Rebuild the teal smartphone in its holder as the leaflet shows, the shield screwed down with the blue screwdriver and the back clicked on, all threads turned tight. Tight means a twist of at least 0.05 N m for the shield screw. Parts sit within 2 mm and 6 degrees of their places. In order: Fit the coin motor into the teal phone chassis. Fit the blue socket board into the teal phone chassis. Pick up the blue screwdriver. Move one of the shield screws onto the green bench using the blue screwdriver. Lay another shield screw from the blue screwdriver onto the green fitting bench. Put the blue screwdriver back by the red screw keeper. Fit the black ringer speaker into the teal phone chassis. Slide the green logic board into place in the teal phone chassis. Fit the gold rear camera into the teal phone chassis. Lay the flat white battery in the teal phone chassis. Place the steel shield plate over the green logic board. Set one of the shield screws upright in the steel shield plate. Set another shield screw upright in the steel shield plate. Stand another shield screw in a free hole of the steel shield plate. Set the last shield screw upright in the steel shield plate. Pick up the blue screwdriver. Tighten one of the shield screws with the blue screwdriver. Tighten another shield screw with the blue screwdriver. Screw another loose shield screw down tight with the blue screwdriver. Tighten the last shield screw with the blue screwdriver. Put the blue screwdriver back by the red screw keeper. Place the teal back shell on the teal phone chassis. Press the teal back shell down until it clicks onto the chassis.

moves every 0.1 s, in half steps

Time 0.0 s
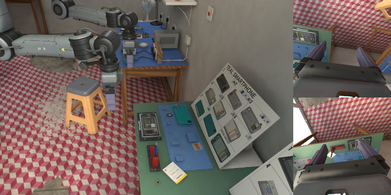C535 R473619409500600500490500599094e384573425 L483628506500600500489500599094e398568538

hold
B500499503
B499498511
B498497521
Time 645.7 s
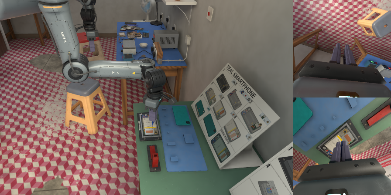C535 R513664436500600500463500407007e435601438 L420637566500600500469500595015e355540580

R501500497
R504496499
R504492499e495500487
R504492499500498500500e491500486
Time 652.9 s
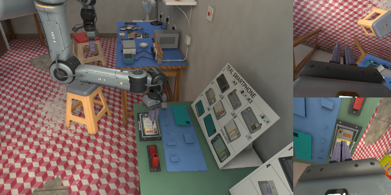C535 R514664435499600500410499456007e425601436 L420637566500600500469500595015e355540580

R496510499499604498500
R496510499499604498500
R497510499500604500500
R497510499500604500500
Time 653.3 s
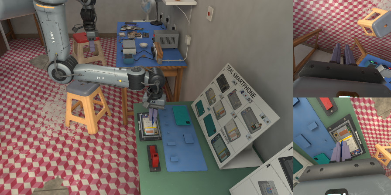C535 R513664435499600500405499532007e423601435 L420637566500600500469500595015e355540580

R497510499499604498500
R497510499499604498500
R497510499500604500500
R497510499500604500500
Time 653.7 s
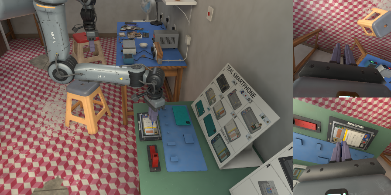C535 R513664435499600501456499590007e424601435 L420637566500600500469500595015e355540580

R497510499497604499500
R497510499497604499500
R497510499500604500500
R497510499500602500500
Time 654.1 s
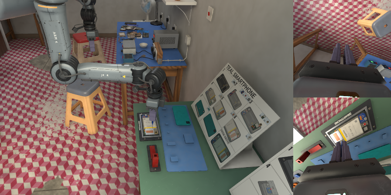C535 R513664436499600501533500595007e426601435 L420637566500600500469500595015e355540580

R497510499497604499500
R497510499497604499500e526498514
R497510499500604500500e530498519
R499510498500604500500e527498523
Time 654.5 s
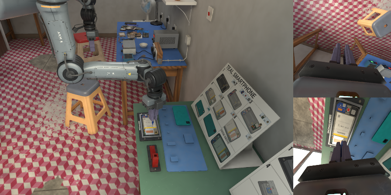C535 R513664436499600500590500544007e432601436 L420637566500600500469500595015e355540580

R497510499500604500500e516498522
R497510499499604498500e503498520
R497510499497604499500e498500518
R497510497498604501500e499498515
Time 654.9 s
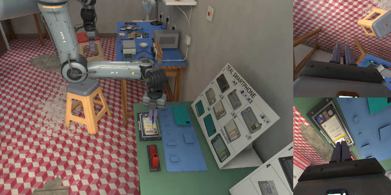C535 R514664436500600500594500467007e434601437 L420637566500600500469500595015e355540580

R497510497500604500500e496498514
R497510497498604501500e498500511
R497510497498604501500e499500511
R497510497498604501500e498500511
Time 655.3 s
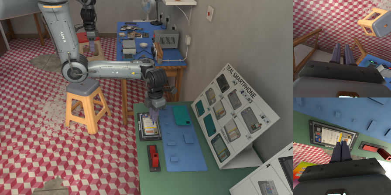C535 R514664436500600501543501410007e434601437 L420637566500600500469500595015e355540580

R497510497498602501500e494500508
R495510498498590501500e495500510
R495510498498572501500e499500511
R495510498498552501500e499500511
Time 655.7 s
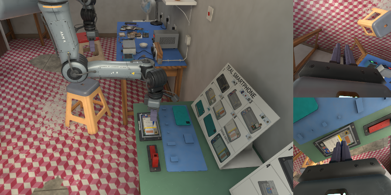C535 R514664435500600501478501402007e434601437 L420637566500600500469500595015e355540580

R496510499498534501500e500500513
R496510499500518500500e498500513
Re498500513
hold
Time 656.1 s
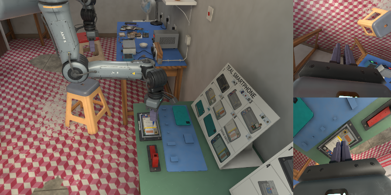C535 R514664435500600501463501407007e435601437 L420637566500600500469500595015e355540580

hold
R497504499
R500500500
R500498500
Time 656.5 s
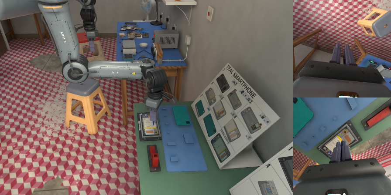C535 R514664435500600501463500407007e435601437 L420637566500600500469500595015e355540580

R500496500498498501500
R500496500500488500500
R500498500500476500500
R501500502500460500500
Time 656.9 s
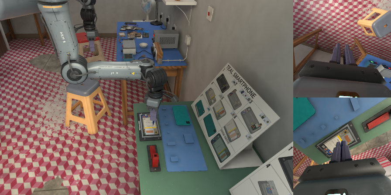C535 R514663435500600500476500403007e435601435 L420637566500600500469500595015e355540580

R501500502500446500500
R500500500500432500500
R498500501502418499500
R499500503502408499500
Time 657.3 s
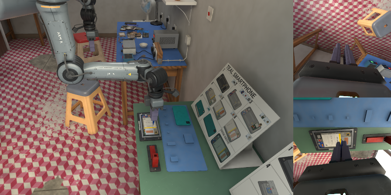C535 R514663435499600500532500405007e431601435 L420637566500600500469500595015e355540580

R501500502499402498500
R500500500499400498500
R497500499502400499500
R498500501502398499500
